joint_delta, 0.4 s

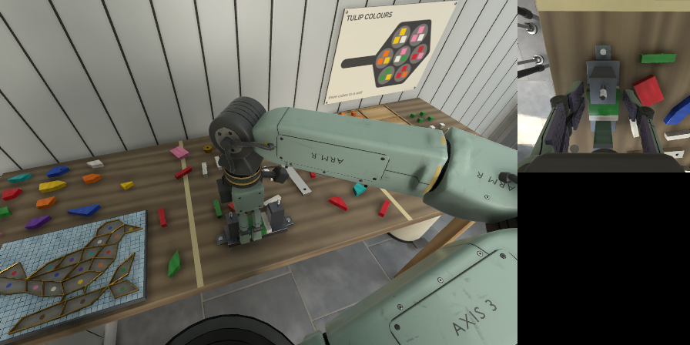R joints 90 109 -74 138 -66 87 140, 517 -85 45, 0 0 -100, 100 0 0, 59. Torso joints 615. Base. Camera 234 -24 487, 67 -21 -71, -30 -95 0

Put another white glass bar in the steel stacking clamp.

R503506542482535529494500 B500500500
